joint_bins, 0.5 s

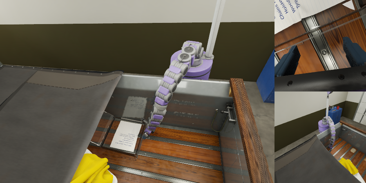R joints 19 33 7 14 138 -8 116, 485 -363 54, -8 -33 -94, -93 36 -5, 93. Torso joints 280. Base. Camera 1202 -204 1309, -69 -18 -71, -14 98 -11

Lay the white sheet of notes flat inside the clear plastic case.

144 129 124 125 136 127 112 254 128 128 128 128
